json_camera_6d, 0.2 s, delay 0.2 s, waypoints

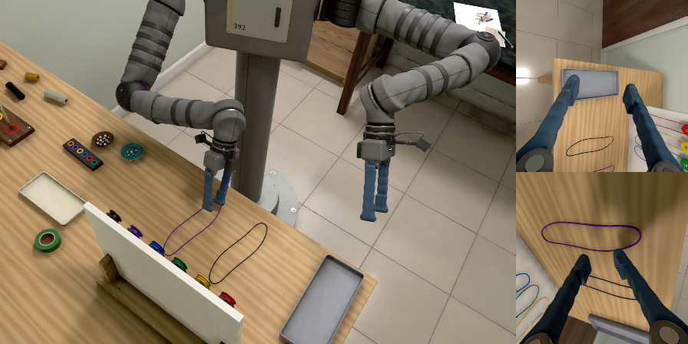R -122 84 1225, -19 88 43, 55 -27 79, 36. L 263 85 994, -1 98 19, -55 15 -82, 70. Camera 1093, 8 -60 -80
{"right": {"position": [-0.122, 0.084, 1.225], "rotation": [-0.815, -0.385, 0.433, 0.547, -0.266, 0.794], "gripper": 0.036}, "left": {"position": [0.263, 0.085, 0.994], "rotation": [0.837, 0.117, -0.534, -0.547, 0.152, -0.823], "gripper": 0.070}}

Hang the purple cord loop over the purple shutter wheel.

{"right": {"position": [-0.131, 0.093, 1.247], "rotation": [-0.816, -0.383, 0.434, 0.547, -0.265, 0.794], "gripper": 0.036}, "left": {"position": [0.263, 0.085, 0.994], "rotation": [0.837, 0.116, -0.534, -0.546, 0.153, -0.823], "gripper": 0.070}}
